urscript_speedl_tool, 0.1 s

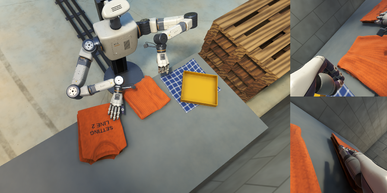R -167 1211 417, -6 90 -43, -11 -44 -89, 29, tips 55 104 74, 26 144 97, 4 153 102, -18 145 98, -40 123 85. L 123 1074 674, 3 98 -17, -16 17 97, 0, tips 15 -44 123, 21 -52 126, 5 -49 125, -12 -51 121, -28 -88 109. Base. Camera 2006, 2 91 40, 100 -2 0

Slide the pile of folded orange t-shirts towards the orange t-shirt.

speedl(in_tool([0.000, 0.000, 0.000, 0.00, 0.00, 0.00]), a=5) # right
rq_move(218) # right
set_thumb([0.000, 0.000, 0.000]) # right
set_index([0.012, 0.016, -0.016]) # right
set_middle([0.000, 0.000, 0.000]) # right
set_ring([0.000, 0.000, 0.000]) # right
set_little([0.000, 0.000, 0.000]) # right
speedl(in_tool([0.000, 0.000, 0.000, 0.00, 0.00, 0.00]), a=5) # left
rq_move(255) # left
set_thumb([0.000, 0.000, 0.000]) # left
set_index([0.000, 0.000, 0.000]) # left
set_middle([0.000, 0.000, 0.000]) # left
set_ring([0.000, 0.000, 0.000]) # left
set_little([0.000, 0.000, 0.000]) # left
set_base([0.000, 0.000, 0.00])
